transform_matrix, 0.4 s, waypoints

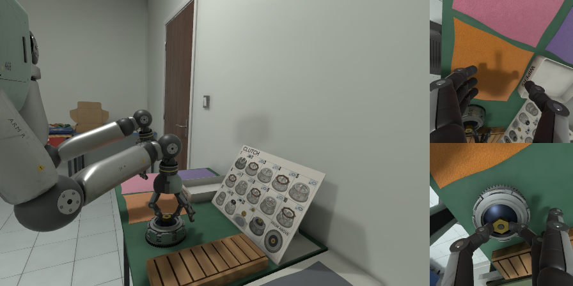R 483 -9 74, -1 -1 -100, 95 -32 -1, 22, tips 0 -21 145, 23 87 141, 0 19 146, -23 82 143. L 501 276 135, 21 0 -98, 94 28 20, 86, tips 0 52 145, 23 -50 146, 0 -51 146, -23 -51 147. Base. Camera 296 -658 458, 46 86 -19, 89 -46 7
right matrix: 0.324 0.946 -0.014 0.483 0.946 -0.324 -0.010 -0.009 -0.014 -0.010 -1.000 0.074; gripper: 0.022; thumb: 0.000 -0.021 0.145; index: 0.023 0.087 0.141; middle: 0.000 0.019 0.146; ring: -0.023 0.082 0.143
left matrix: -0.269 0.940 0.210 0.501 0.961 0.277 -0.005 0.276 -0.063 0.201 -0.978 0.135; gripper: 0.086; thumb: 0.000 0.052 0.145; index: 0.023 -0.050 0.146; middle: 0.000 -0.051 0.146; ring: -0.023 -0.051 0.147
base: 0.000 0.000 0.000

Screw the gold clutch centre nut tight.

right matrix: 0.879 0.477 -0.012 0.485 0.477 -0.879 -0.009 -0.007 -0.014 0.002 -1.000 0.075; gripper: 0.007; thumb: 0.000 -0.010 0.141; index: 0.023 0.089 0.140; middle: 0.000 0.007 0.142; ring: -0.023 0.077 0.145
left matrix: -0.269 0.940 0.210 0.502 0.961 0.277 -0.005 0.276 -0.063 0.200 -0.978 0.135; thumb: 0.000 0.053 0.145
